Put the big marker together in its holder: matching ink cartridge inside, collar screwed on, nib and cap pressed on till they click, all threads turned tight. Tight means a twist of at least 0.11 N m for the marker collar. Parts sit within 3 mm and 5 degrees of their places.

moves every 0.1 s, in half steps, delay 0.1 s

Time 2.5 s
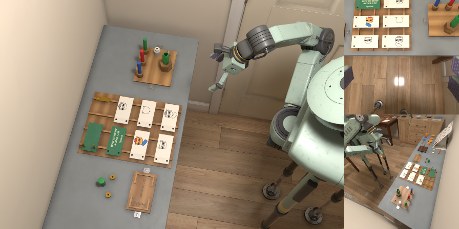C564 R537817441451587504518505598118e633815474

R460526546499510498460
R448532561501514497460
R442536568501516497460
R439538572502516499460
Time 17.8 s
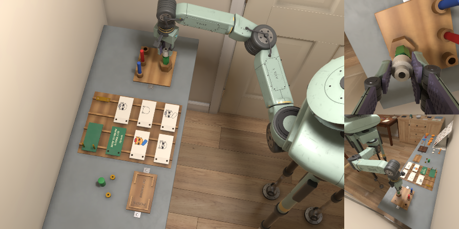C564 R498863495499600498412500547027e585825481

R500508500
R500506500
R500504500
hold
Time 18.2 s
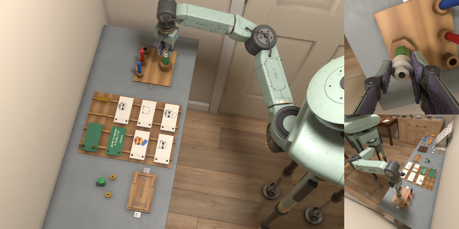C564 R498864495499600499412500547027e585826481

hold
R500504500500544500500
R500504500499590498500
R500504500499608498500
R500504500499610498500
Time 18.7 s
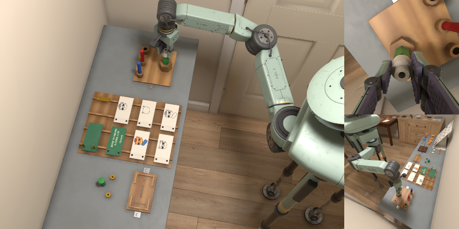C564 R498864495499600499439500579027e585824480

R500504500500608500500
R500504500499610498500
R500504500497606499500
R500504500499608498500
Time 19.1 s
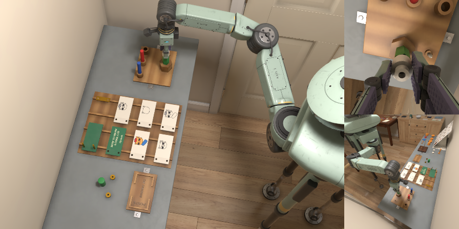C564 R498864495499600500516501599027e586820479

R502504499499608498500
R502504499499610498500
R500504500497608499500
R500504500497610499500
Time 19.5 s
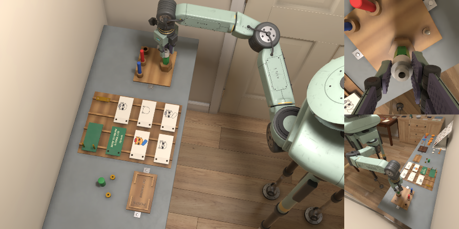C564 R498864495499600500583501556027e586816478

R500502500499606498500e501498497
R501502497499606498500e498504501
R502502499500606500500
R500502500500608500500e500500500
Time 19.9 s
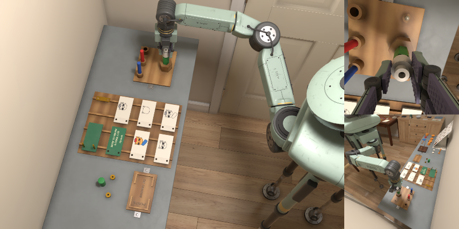C564 R498864495500600500598500478027e586814477

R500502500497606499500e497510504
R500502500497606499500
R499502498500608500500
R499502498500600500500
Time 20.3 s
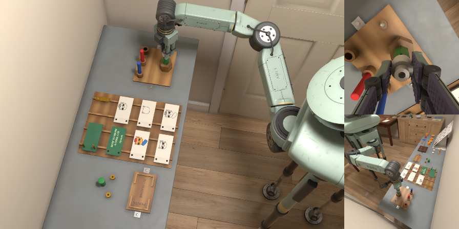C564 R498864495500600500551500414027e586813477

R500502500500560500500
R500502500498522501500
hold
hold
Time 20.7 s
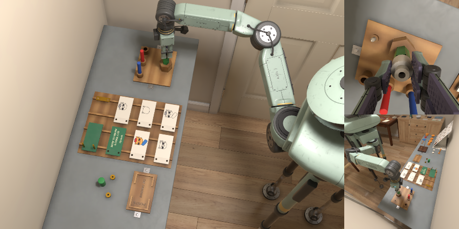C564 R498864495500600500515500401027e586812476

R499502498500498500510
R499502498500498500509
hold
hold
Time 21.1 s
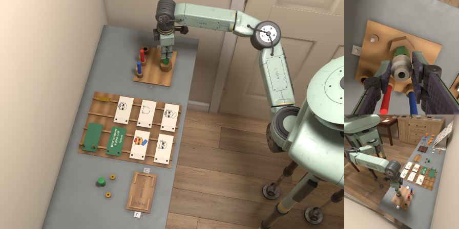C564 R498865495500600500515500401034e586812476

R501500502500492500500
R501498502500454500500
R500500500500412500500
R500502500500394500500
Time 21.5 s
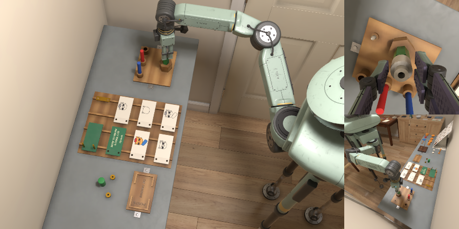C564 R498865495500600500539500408036e586814477

R500500500500392500500
R500498500500390500500
R500500500500390500500
R500500500500388500500
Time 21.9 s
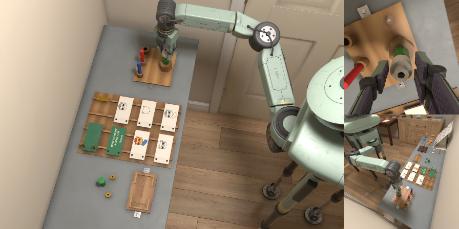C564 R498865495500600500597500477036e586818478

R500500500500392500500
R498500501500392500500
R500502500500392500500
R500502500500390500500
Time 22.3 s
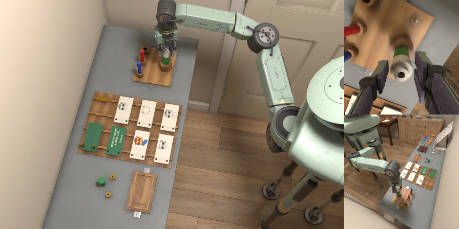C564 R498865495500600500588500548036e586822480

R500500500500392500500
R500500500502392499500
R500498500500392500500
R499500498500390500500
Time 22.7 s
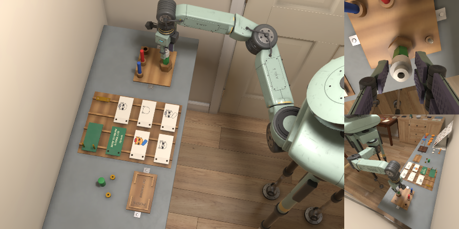C564 R498865495500600500524500597036e585824481

R500502500500392500500
R500500500500390500500e497496499
R500500500500390500500
R500498500500390500500
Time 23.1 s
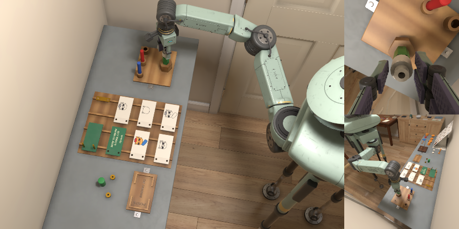C564 R498865495500600500437500577036e585825481

R500500500500390500500
R500500500500392500500
R500500500500390500500e501488497
R500500500500390500500
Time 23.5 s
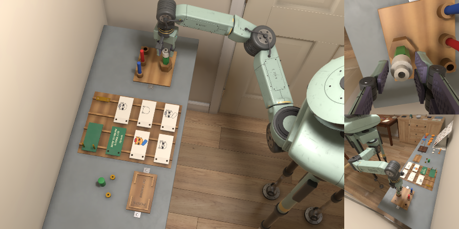C564 R498865495500600499401500515036e584826481

R500500500502392499500
R499500498500394500500
R500500500500392500500
R500500500500388500500
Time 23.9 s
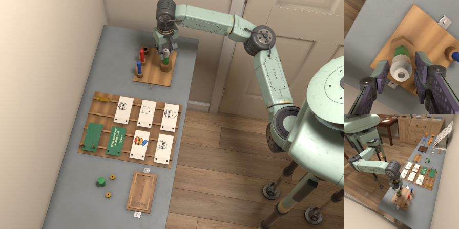C564 R498865495500600500422500437036e584827481

R500500500500398500500
R500500500500436500500
hold
hold
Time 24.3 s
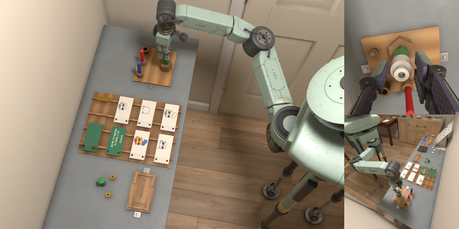C564 R498864495500600500471500404036e584829482

hold
R500500500500500500464
hold
hold
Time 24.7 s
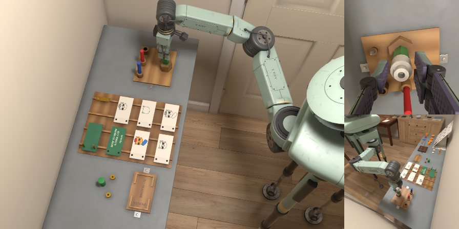C564 R498864495500600500471500404029e584829482

hold
hold
hold
R500500500500524500500
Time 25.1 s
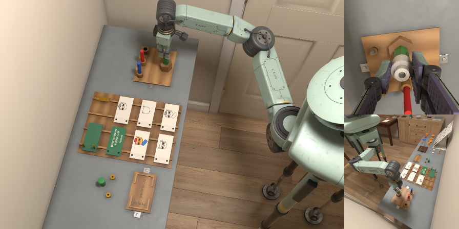C564 R498864495500600500471500404027e584829482

R500500500500570500500
R500502500500600500500
R500502500500610500500
R500502500500608500500
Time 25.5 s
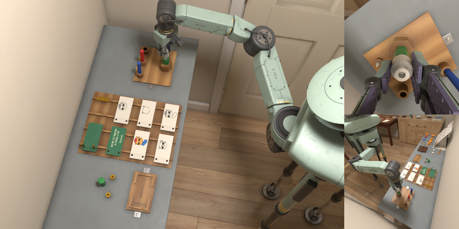C564 R498865495500600500418500442027e584827481

R500502500500608500500
R500502500500608500500
R500502500500610500500
R500502500500610500500
